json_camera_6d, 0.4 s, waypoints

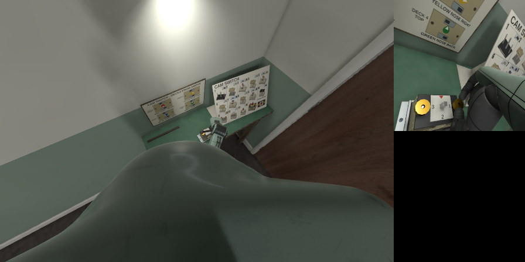R 115 -14 1007, 0 43 90, 9 -90 42, 9, tips 21 36 128, 23 76 131, 8 54 84, -13 50 75. Camera 965, 0 -45 -89
{"arm": {"position": [0.115, -0.014, 1.007], "rotation": [-0.996, -0.079, 0.040, 0.089, -0.901, 0.424], "gripper": 0.009, "thumb": [0.021, 0.036, 0.128], "index": [0.023, 0.076, 0.131], "middle": [0.008, 0.054, 0.084], "ring": [-0.013, 0.050, 0.075]}}

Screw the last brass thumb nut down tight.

{"arm": {"position": [0.115, -0.014, 1.008], "rotation": [-0.996, -0.079, 0.042, 0.089, -0.902, 0.423], "gripper": 0.008, "thumb": [0.007, 0.038, 0.128], "index": [0.037, 0.073, 0.131], "middle": [0.008, 0.054, 0.084], "ring": [-0.013, 0.050, 0.074]}}
